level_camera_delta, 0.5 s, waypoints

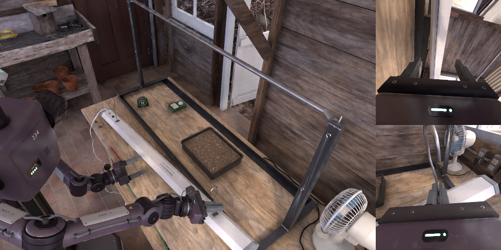R 108 872 521, 92 33 19, 24 -13 -96, 4. L -229 984 809, 89 -2 46, -8 -99 11, 80. Camera 1085, -1 67 74, 100 1 0

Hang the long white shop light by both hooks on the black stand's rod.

R496489499500501499496 L500500500
